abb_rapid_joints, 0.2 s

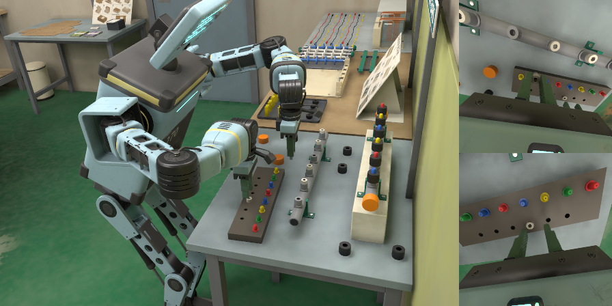R joints 119 40 -98 124 -91 84 -98, 396 -141 75, 0 -1 -100, 5 -100 1, 34. L joints 128 14 -100 89 102 -84 76, 500 20 136, 1 0 -100, 5 -100 0, 17. Torso joints 419. Base. Camera 773 -1207 855, -32 81 -49, 94 33 -8
T_ROB_R: MoveAbsJ [119.0,39.5,-97.6,123.9,-90.7,84.4,-98.5], vmax, fine, tool0;
T_ROB_R: g_MoveTo 34.1;
T_ROB_L: MoveAbsJ [128.3,14.2,-99.8,89.2,102.4,-83.7,76.3], vmax, fine, tool0;
T_ROB_L: g_MoveTo 17.2;
Set_torso [419.0];
Set_base [0.0,0.0,0.0];

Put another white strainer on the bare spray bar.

T_ROB_R: MoveAbsJ [117.4,37.4,-98.3,123.1,-92.7,83.3,-96.9], vmax, fine, tool0;
T_ROB_L: MoveAbsJ [128.1,16.8,-100.2,84.7,102.2,-84.8,69.3], vmax, fine, tool0;
T_ROB_L: g_MoveTo 12.3;
